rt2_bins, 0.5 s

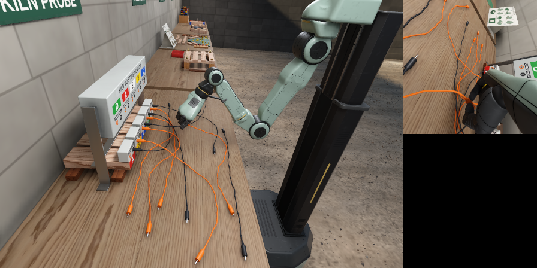R 583 42 106, 33 -40 -86, 47 86 -21, 1, tips 22 42 129, 24 69 131, 8 54 76, -13 52 68. Base. Camera 535 939 622, -3 -85 -53, -100 0 6

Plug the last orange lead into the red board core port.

0 176 208 122 123 136 173 255 128 128 128 128 128 128 128 128 128 128 128 128 128 128 128
